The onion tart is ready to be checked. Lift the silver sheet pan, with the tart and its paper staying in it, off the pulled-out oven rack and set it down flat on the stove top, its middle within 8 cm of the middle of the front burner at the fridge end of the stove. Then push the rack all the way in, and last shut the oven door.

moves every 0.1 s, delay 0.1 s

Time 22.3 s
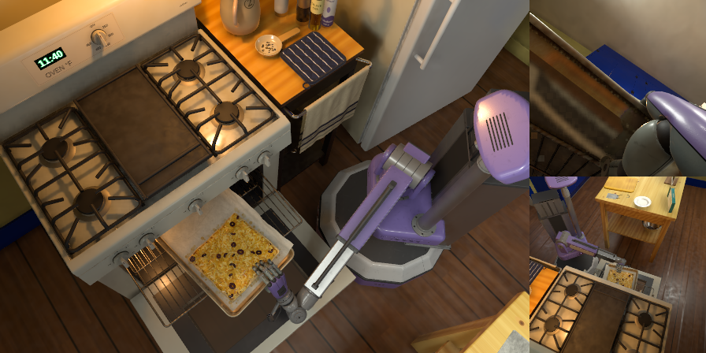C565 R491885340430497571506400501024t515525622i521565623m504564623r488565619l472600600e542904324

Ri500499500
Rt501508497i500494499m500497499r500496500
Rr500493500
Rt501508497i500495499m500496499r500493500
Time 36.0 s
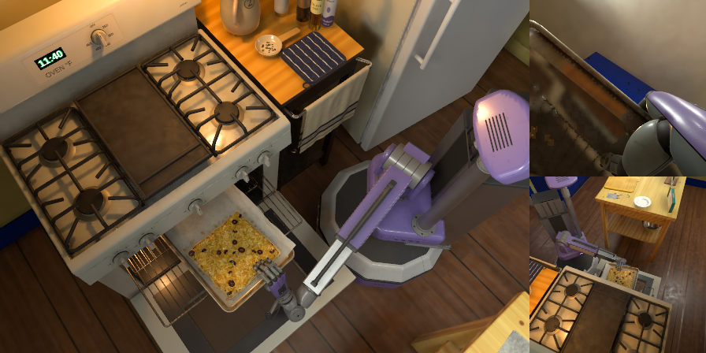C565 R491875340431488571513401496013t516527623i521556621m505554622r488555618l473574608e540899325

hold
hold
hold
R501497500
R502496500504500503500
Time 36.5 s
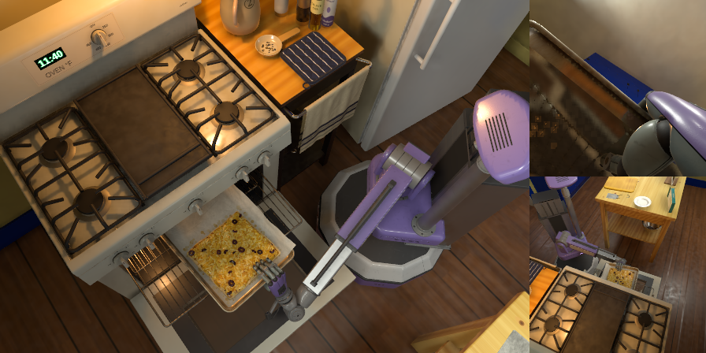C565 R491875340431488571514401496013t516527623i521556621m505554622r488555618l473574608e540900325

R504495499505499502500
R505494497507498501500
R508494492507497501500
R510494487507495500500
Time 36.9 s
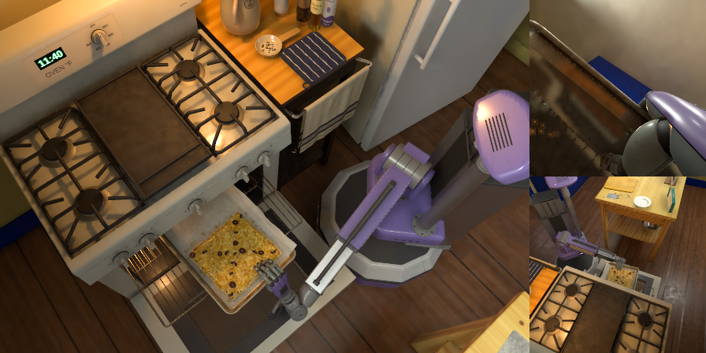C565 R492875338429488569510401493013t516527623i521556621m505554622r488555618l473574608e542899326

R512493480507492501500
R513491475507490501500
R512490470506487502500i498476489
R510490467505485503500
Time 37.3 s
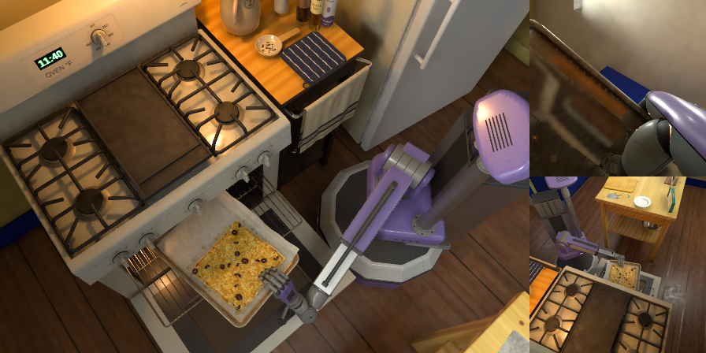C565 R496873329421488560506401489013t516527623i521555621m505554622r488555618l473574608e550897324

R506490466504482504500i498476489
R503489467503481505500m500487494
R499488469502480505500
R497487470502480505500
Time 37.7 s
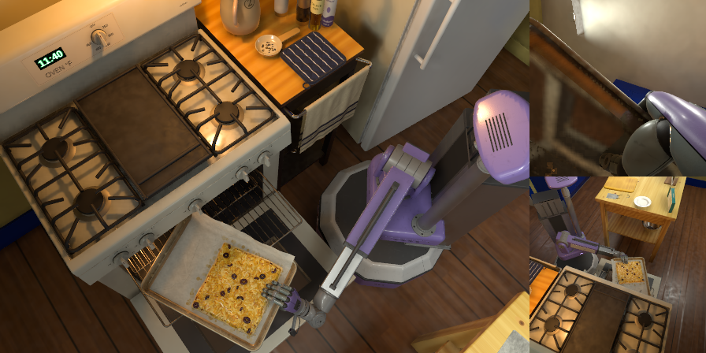C565 R498870315409488540508401489013t517527623i522555621m507554622r488555618l473574608e556895321

R498486472502479504500t506554467
R500484474502479505500i498476488
R503481475502479505500
R506477476501480505500t506555467
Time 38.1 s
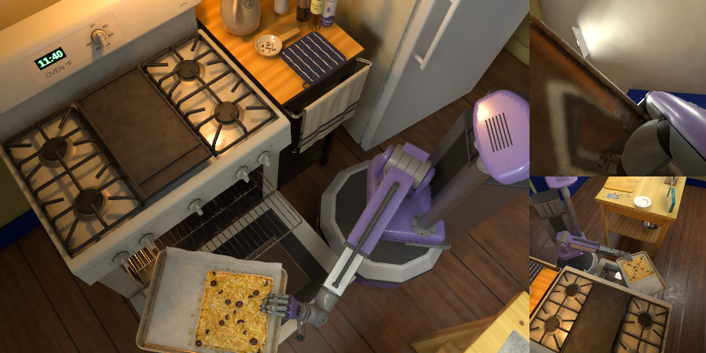C565 R497866302401489513510401491013t518526623i521555621m508554622r488555618l472574608e557891321

R508471479501481505500
R509465482500483505500
R509458486500485506500
R509453490499488506500
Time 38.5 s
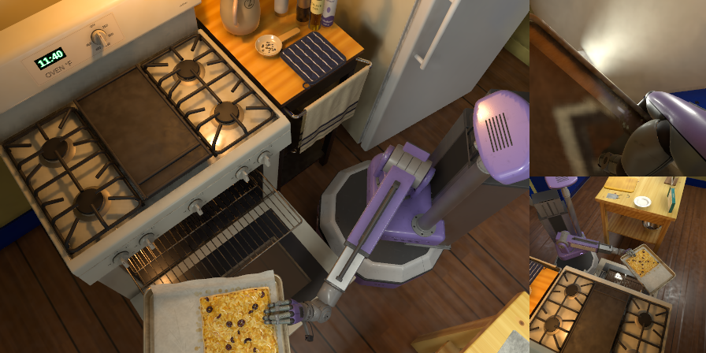C565 R499855292401490487511401492013t518526623i521554621m508554622r488554617l472574608e559882324

R507447494499491506500r500499500
R505443496498494505500
R502440498
R501437500r500498499
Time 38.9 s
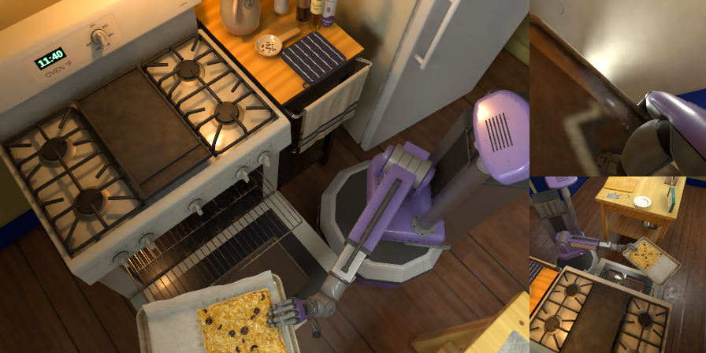C565 R502836289403491476511401493013t518526623i521554621m508553622r488554618l472574608e560866327

R501436501498499506500
R501436501
R500437502r500499500
R499439504497501506500
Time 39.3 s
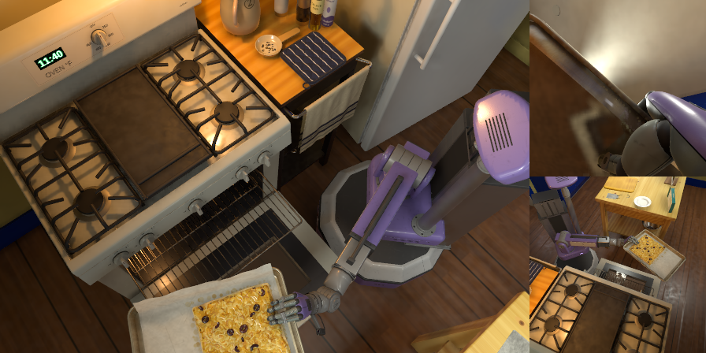C565 R502812288404491474512401492013t518526623i521554621m508553622r488554618l472574608e561846328

R499440509497503506500
R497443514497505506500r500498499
R495448522497508506500
R493454529497510506500
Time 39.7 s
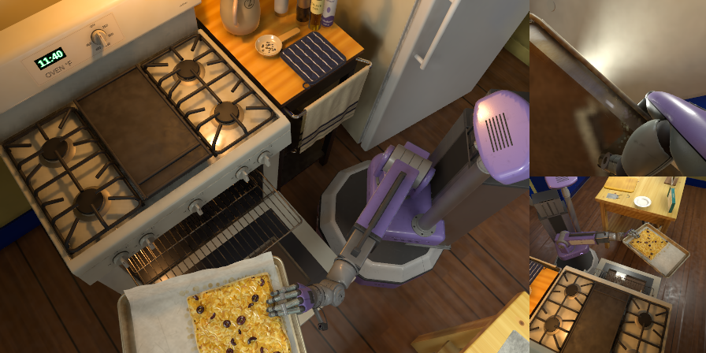C565 R501790292403490478512401492013t518526623i521554621m508553622r488554618l472574608e560828328

R490463537497512506500
R488471543498514506500
R487479548498516506500
R486485551498517506500
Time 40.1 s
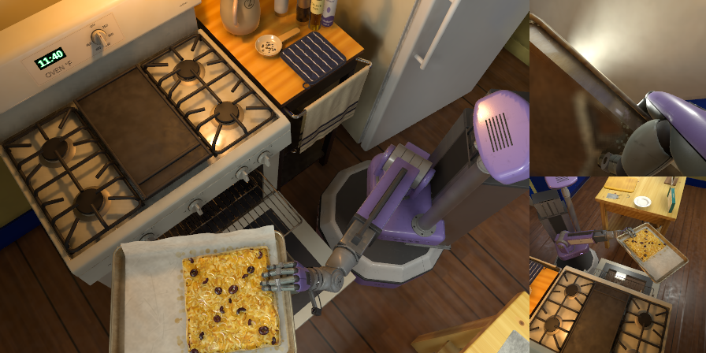C565 R497777307401489495512401490013t518526623i521554621m508553622r488554618l472574608e559817334

R486491553498517506500
R486495555498516505500
R487497556498516505500
R488497557499517506500
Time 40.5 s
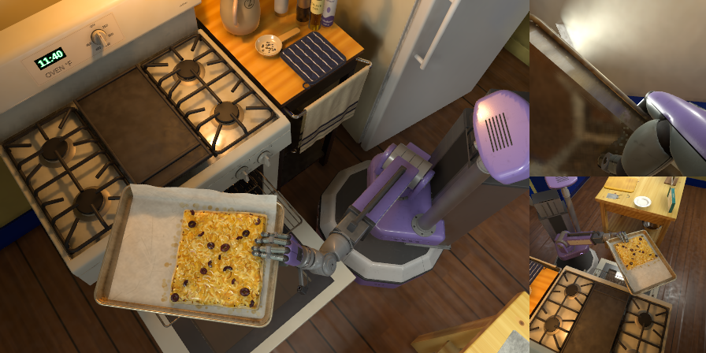C565 R491775329402489517510401489013t518526623i521554621m508553622r488554618l472574608e555815344

R489497557499517506500
R490497557499517506500
R492497558499518506500
R493497558500518506500
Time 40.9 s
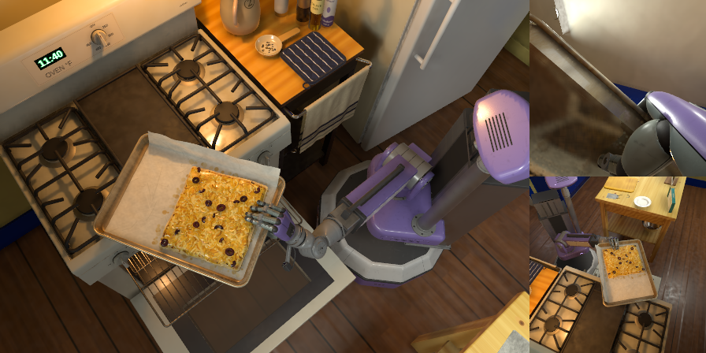C565 R487775353409488539508401488013t518525624i521554621m508553622r488554618l472574608e551815355

R495497558501518505500
R496498557501518505500
R499500557501517505500
R501502557501517506500
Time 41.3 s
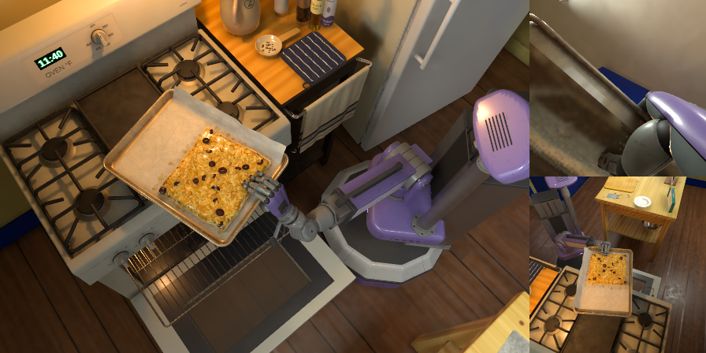C565 R486775376420488559505401487013t518525624i521554621m508553622r488554617l472574608e547816366

R503504555501517505500
R503505550502516505500
R504508543502514505500
R504510537502511505500
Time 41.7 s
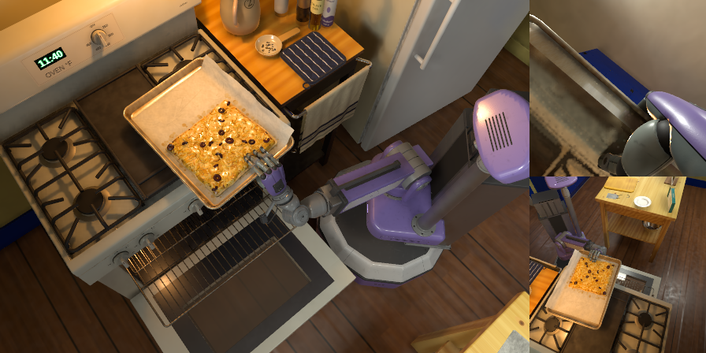C565 R487778398436488575503401487013t518525624i521554621m508553622r488554617l472574608e543818377

R504512527502508504500
R503512520502506504500
R502510512501504504500
R501508507500502503500
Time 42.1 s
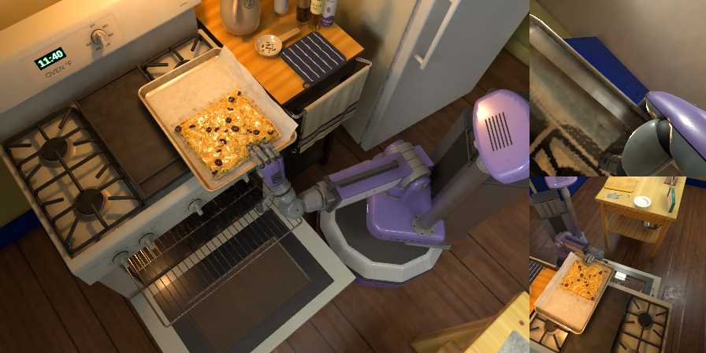C565 R489784409444488582502401488013t518525624i521554621m508553622r488554617l472574608e541823383

R500506504499501503500
R500504503498501502500
R500502503497500502500
R500500502497500501500
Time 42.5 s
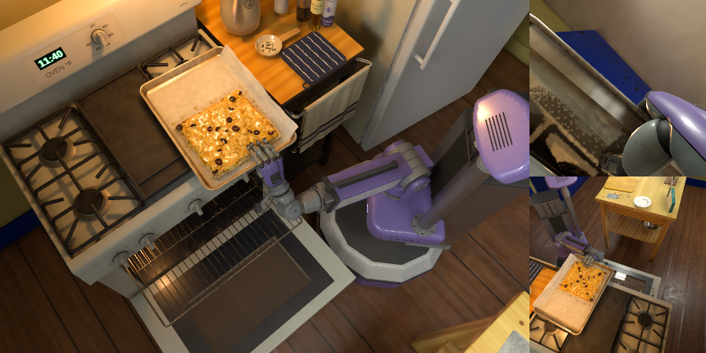C565 R489787410446491583503400492012t517526624i521554621m508554623r488555618l472573608e540825383

R500500502498500501500
R500500502498500501500r501497499
hold
hold
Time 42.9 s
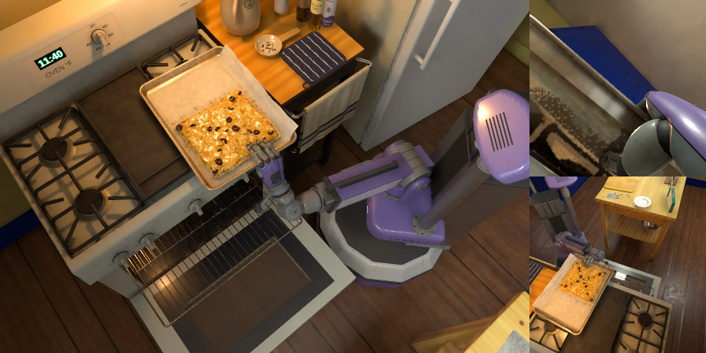C565 R489787410446494584503400495012t517527624i521555621m508555623r488556618l472573608e540824382

Rt506554466
R500501501497500497500t505551469
Rt504547473i499482492m497490494r500500499l500501500
Rt500524490i500500499m497504499r499510501l500504500
Rt498496498i500517502m497517500r500516501l500506499
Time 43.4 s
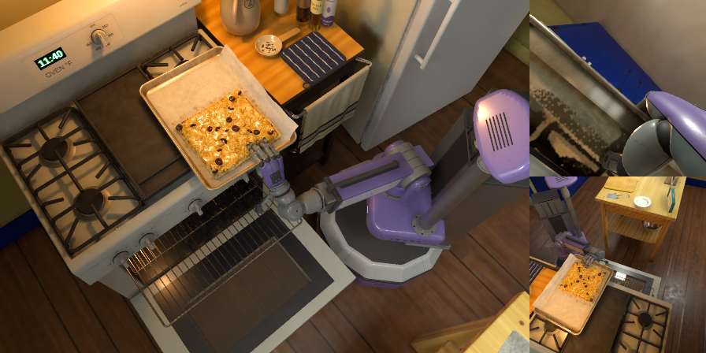C565 R489787410446497584501400497012t517528624i521555621m508555623r488556618l472573608e541822381

R501500501t498488498i501518501m498520500r500519501
Rt498485499i500520501m498517500r500512500l500504499
Ri500510500r500507500l500503499
Rt500496500i500503500l500501500
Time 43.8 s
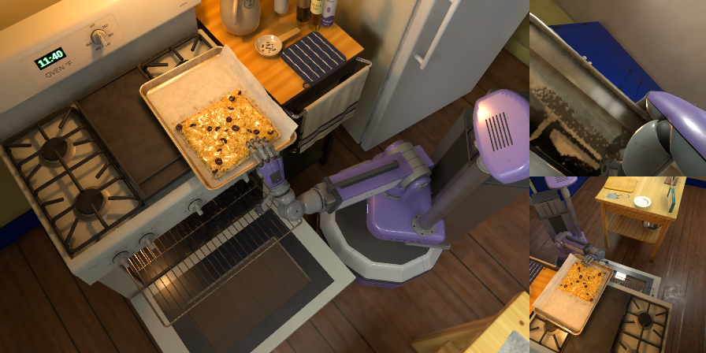C565 R489788410446498584501400498040t515520622i521575623m505575623r488576619l472579607e541823381

Rt500500501
hold
Rt500501500
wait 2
R501499498
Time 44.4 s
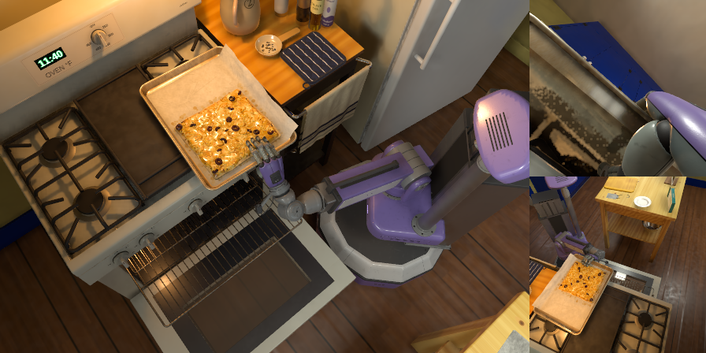C565 R488788410445498584501400498046t515517622i521578623m504578623r488578619l472580607e541823381

R503499493
R505499485
R507499478
R509499472
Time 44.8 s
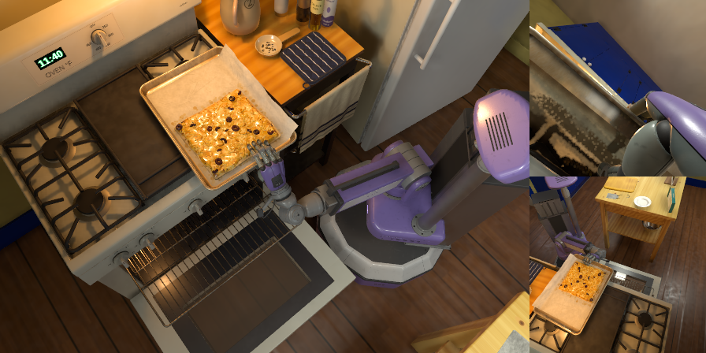C565 R490788406445498584501400498046t515517622i521578623m504578623r488578619l472580607e541823379

R511498468
R511498466
R511500465
R512504464498498498500
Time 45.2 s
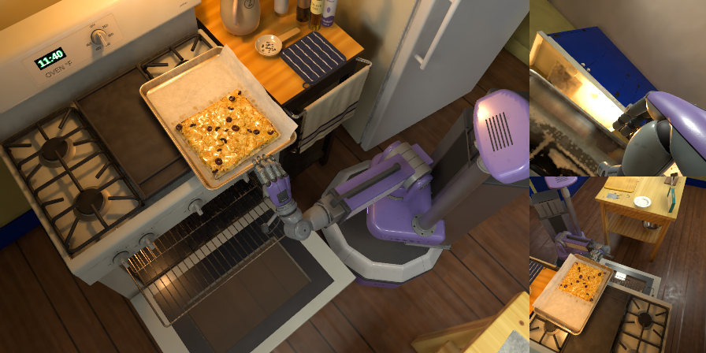C565 R494787393446498584501400498046t515517622i521578623m504578623r488578619l472580607e544822369

R512509463496497497500
R513516460493494495500
R513522458491492493500
R513528458489491491500
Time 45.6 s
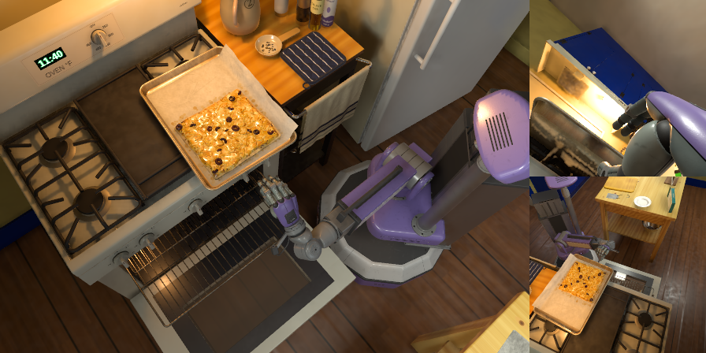C565 R497792379442504581497400502046t515517622i521578623m504578623r488578619l472580607e549823356

R511532459488491490500
R509538463488491489500
R506542469489491488500
R503546474489491487500
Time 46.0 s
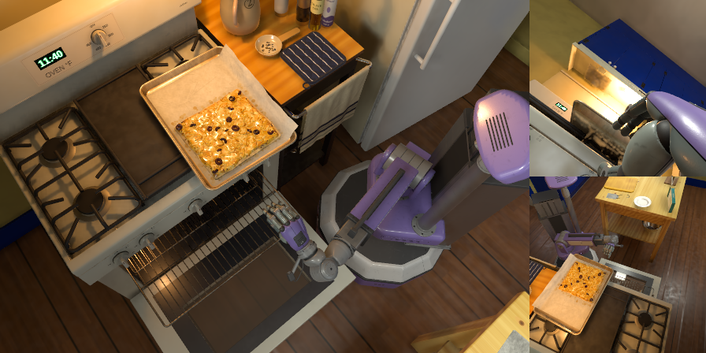C565 R502808360433526570481403518046t515517622i521578623m504578623r488579619l472580607e558825343

R501549478489492487500
R500552480490492486500
R500551480490492486500
R500552481490492486500
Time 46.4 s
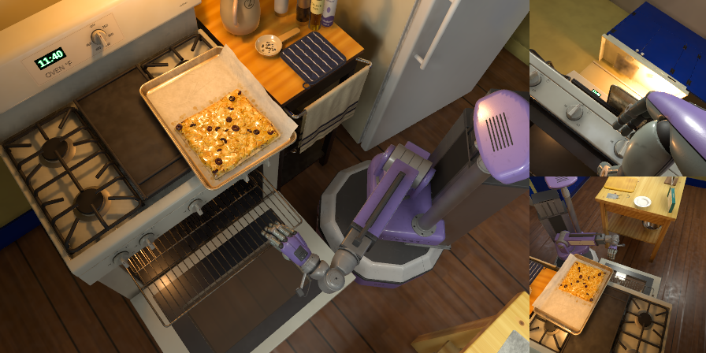C565 R502829350433547557462412527046t515517622i521578623m504578623r488579619l472580607e563832337

R499552480490492486500
R499551481490491486500
R499551481490492486500
R499552482490492486500
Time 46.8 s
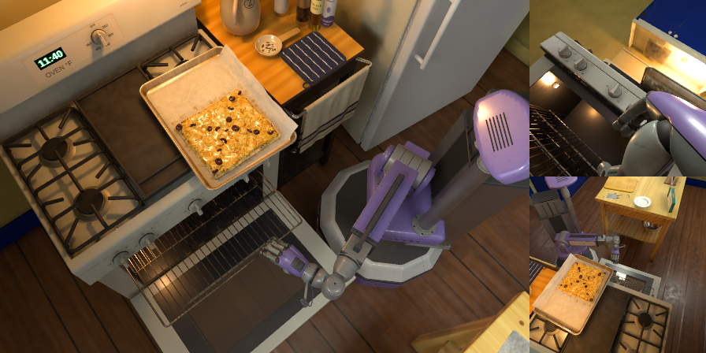C565 R501851342437565542444424533046t515517622i521578623m504578623r488579619l472580607e565839335

R498552482490492486500
R498552486491492487500
R498552491493493489500
R498551497495495491500
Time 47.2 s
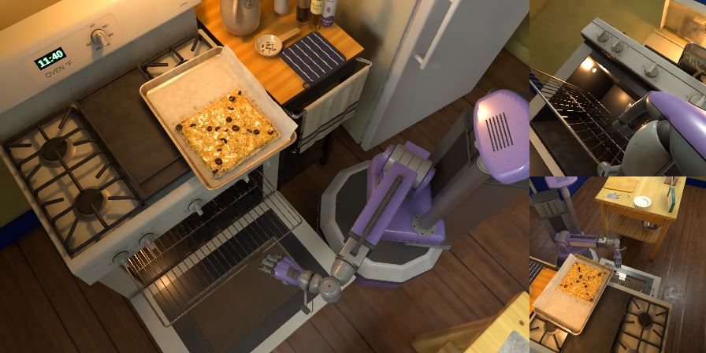C565 R501873334446580527428440535046t515517622i521578623m504578623r488579619l472580607e564847335

R496549501496496493500
R494541506497497494500
R491532512497497496500
R486520519498498497500
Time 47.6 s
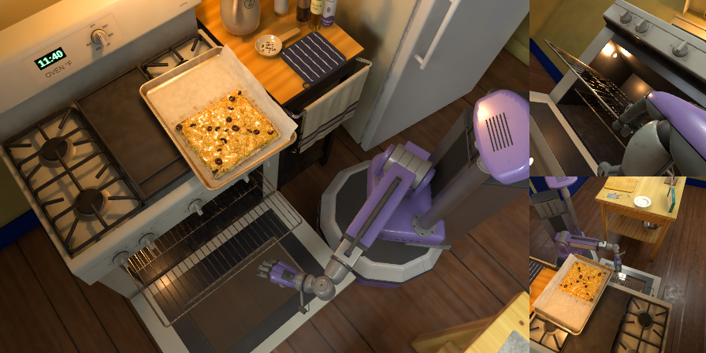C565 R499892335453586521421448534046t515517622i521578623m504578623r488579619l472580607e562859338

R482511525
R476504531
R472500537
R468499541l498504499
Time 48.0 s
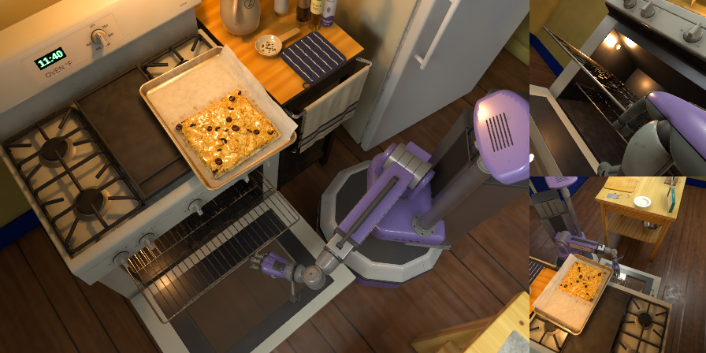C565 R491896345454587519420450533046t515517622i521578623m504578623r488578619l474577607e556863346

R467499543l497505499
R466499544r499500500l497506499
R466498544
R466498544l496506499
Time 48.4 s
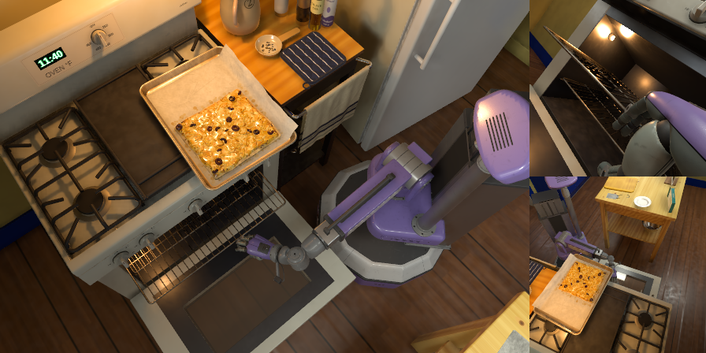C565 R479897362454587519420451533046t515517622i521578623m504578623r487578619l474578607e546863360

R466498544
R467498544l496507499
R467498544
R470498539
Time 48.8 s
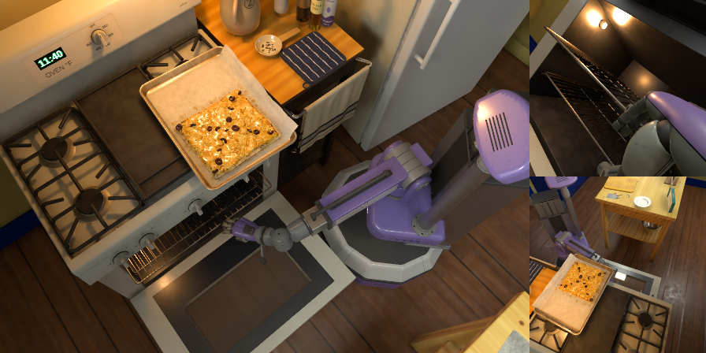C565 R465897379454587518420451533046t515517622i521578623m504578623r487578619l473579607e535863373

R474497535
R479497528l497505499
R484497523
R488498516
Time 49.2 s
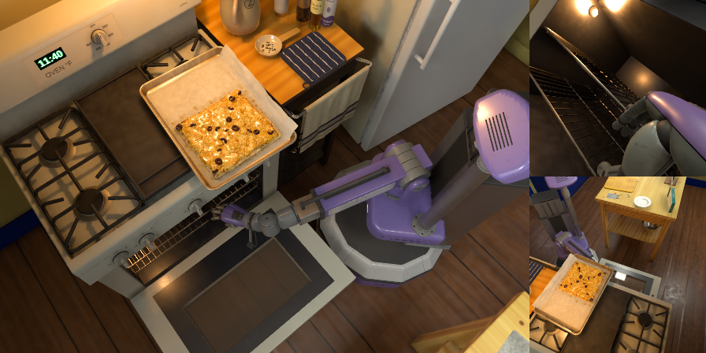C565 R456897391454587519420451533046t515517622i521578623m504578623r487578619l472580607e526863384

R491498513
R494498509
R495498507l497507498
hold
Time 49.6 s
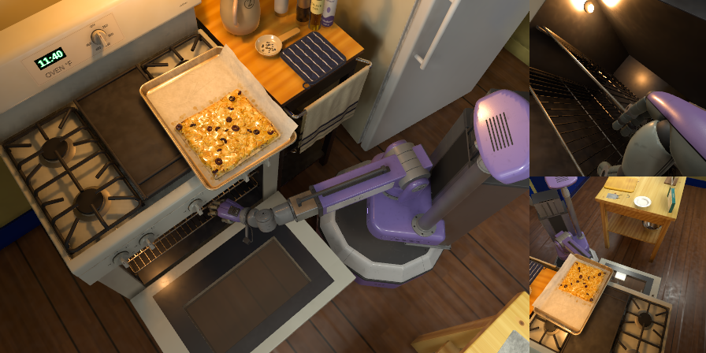C565 R453896395454586519420450533046t515517622i521578623m504578623r487577619l475576607e523863388

Rr500502500l495510498
Rr500504500
R498500504l494512498
Rr500505500
Rt515514500i500492500m500490501r499500500l493498501
Rt520521500i501487500m500488500r499492500l492490501
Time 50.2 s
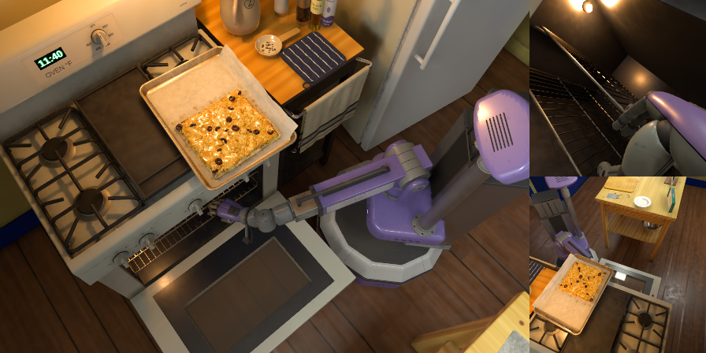C565 R453896395453586520421449534046t515517622i521578623m504578623r488576619l476575607e523863388

Rt519518499i501481496m500483495r499492502l492482499
Rt516510498i500481496m501482493l496482498
R500499501t514504497i499481494m501484493l502484497
Rt513502497i499484494m501487495r499499501l505487495
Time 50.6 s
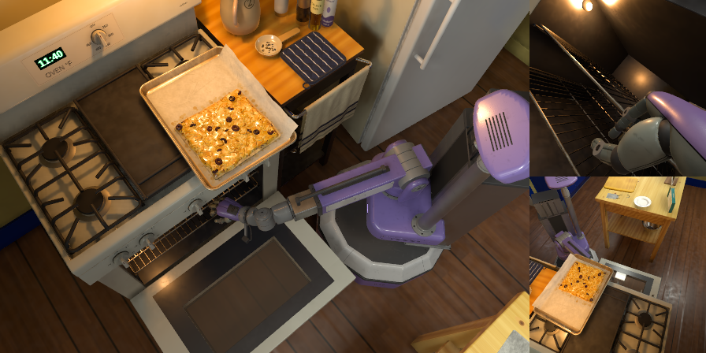C565 R452896397454586520420450533008t538536621i522558620m504560619r488566620l467558607e522863389

Rt512501497i499488494m500488495r499497500l505488494
Rt512501496i499493496m500491496r500495500l503491495
R500499500t511501495r500496500
Rt511502495
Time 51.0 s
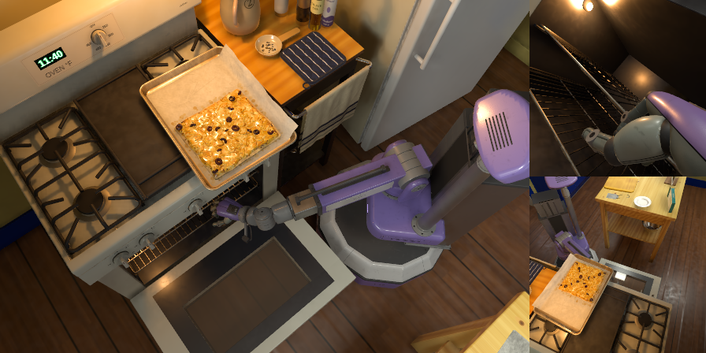C565 R452896397454587519420450533000t554538618i520541613m505543612r487563621l475545602e523863389

Rt511502495
Rt510502494
Rt510502494
R501499500t510502493
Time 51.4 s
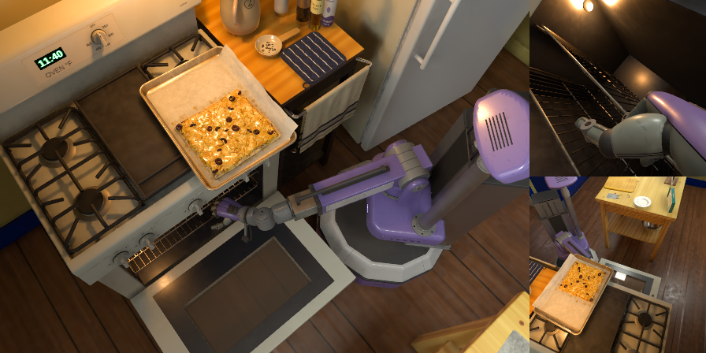C565 R452896396454587519420450533000t568540611i520540613m505541611r487561621l476544601e522863389

R503500496500498500500t509503493
R506501491500495500500t509503492
R511502484500491499500t508503492
R516502476500487499500t508503492
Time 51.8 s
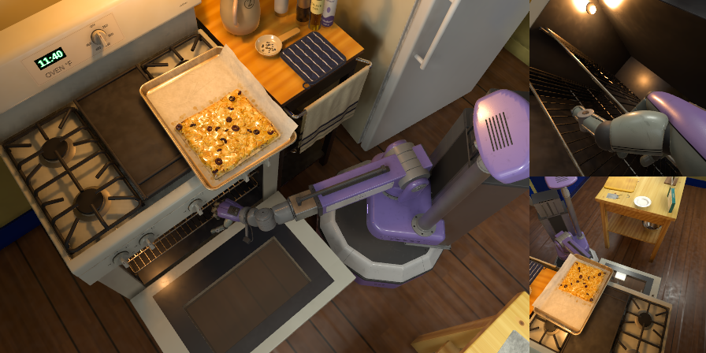C565 R453897394453587518419450531000t580544602i520540613m505541611r487561621l476544601e524863389

R521503469499484499500t507504492
R525505464499481498500t508504490l498498500
R526506461500480497500t509506487
R526508460500480497500t509507484l499500500
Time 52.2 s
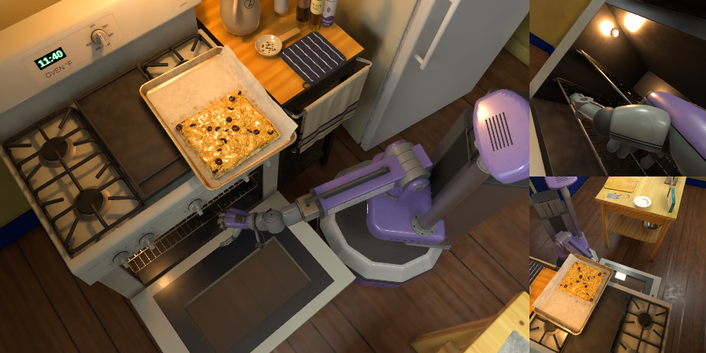C565 R459898384452587509414451517000t589547592i520540613m505541611r487561621l475542600e532864387

R523510459501480496500t508508483
R519512458502480495500t506509483l501500500
R514513458503481494500t504508485
R512515458504481493500
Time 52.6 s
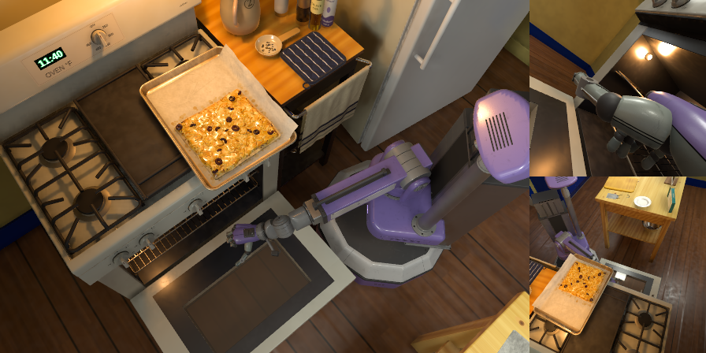C565 R469902366456590498411456489000t601558570i520540613m505541611r487561621l474541600e538865384

R512516459505481492500
R514517459505481492500
R515516461504482492500
R516516463504482492500
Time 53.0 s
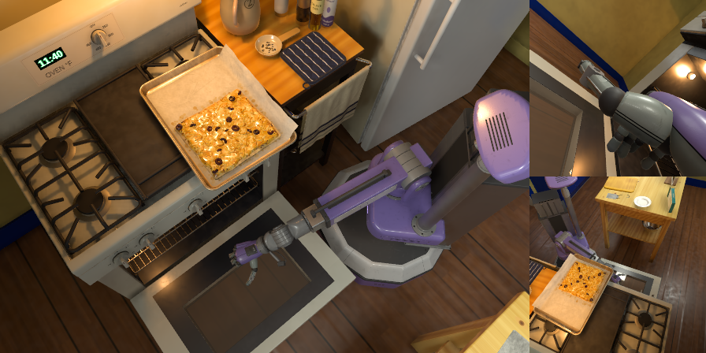C565 R474909349466594494413466463000t603563561i520540613m505541611r487561621l474541601e536866377

R518516465505481492500
R519515466505481492500
R520515467505481491500
R520514470504481491500
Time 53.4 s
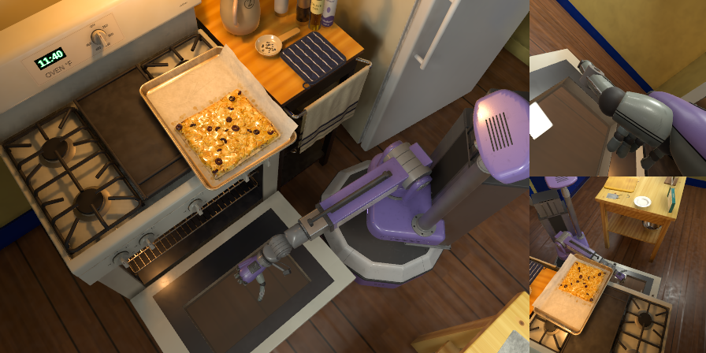C565 R481916334477597494422478441000t603563561i520540613m505541611r487561621l474541601e533868369

R521514471504481492500
R522513474505482492500
R522513475505482492500
R523512476505481492500
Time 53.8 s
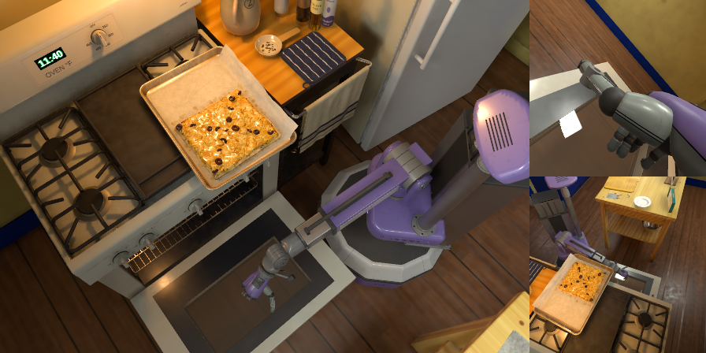C565 R490922323489599497438491422000t603563561i520540613m505541611r487561621l474541601e530869362

R524512478505481493500
R525511479506481494500
R526510479506481496500
R526508480507482498500
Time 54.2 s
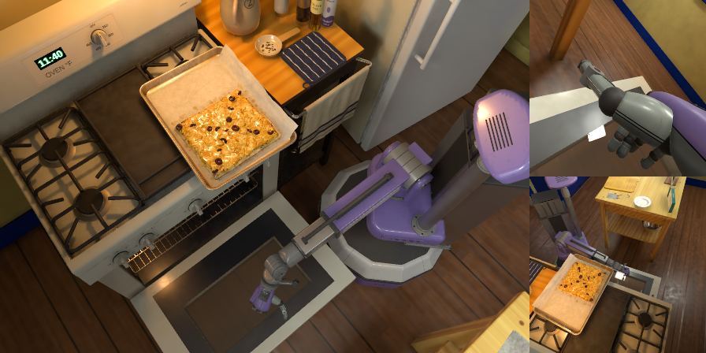C565 R499927314498600503459502409000t603563561i520540613m505541611r487561621l474541601e528871353

R527508479507481500500
R526507480507481501500
R526507480507481501500
R526506481507482501500
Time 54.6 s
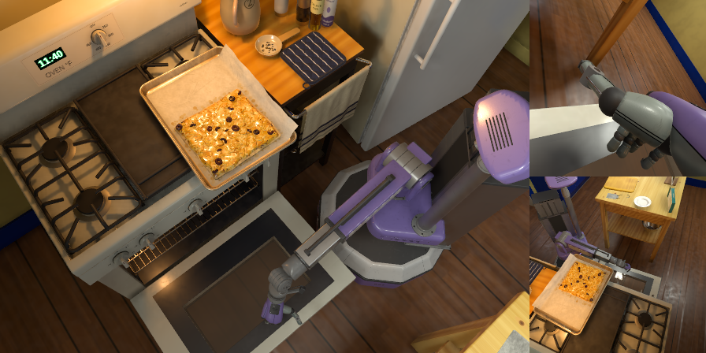C565 R510930306496599512484512402000t603563561i520540613m505541611r487561621l474541601e531872343

R525506482507482501500
R523506483507481502500
R522506483507481502500
R522506484507481502500
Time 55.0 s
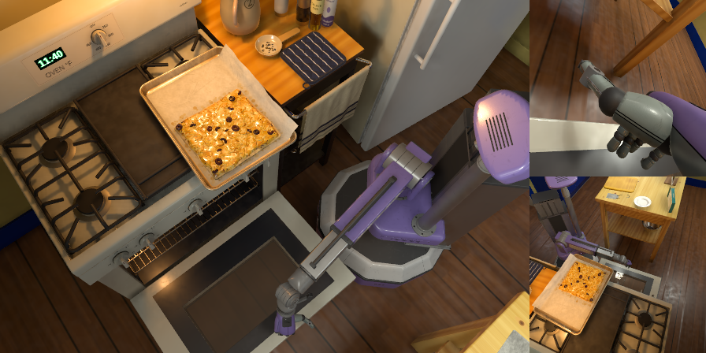C565 R519933298490597521509522403000t603563561i520540613m505541611r487561621l474541601e535873332

R521505484507482501500
R520505484507482501500
R518505485506482501500
R517506486506482502500
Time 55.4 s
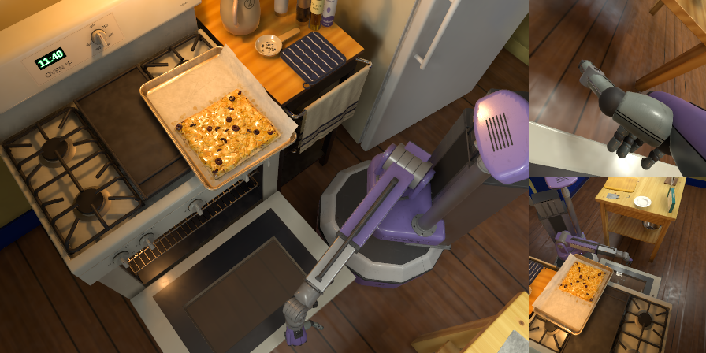C565 R527936292481595527533532411000t603563561i520540613m505541611r487561621l474541601e540874321

R514511488506484501500
R511517490506488501500
R507525494504492500500
R504532497503495499500
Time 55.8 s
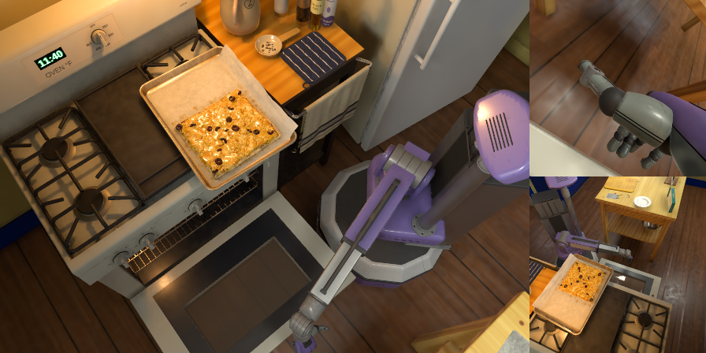C565 R533940287473592530551539423000t603563561i520540613m505541611r487561621l474541601e543878311

R501539499502498499500
R500541499502499499500
R500538500502500499500
R500533500
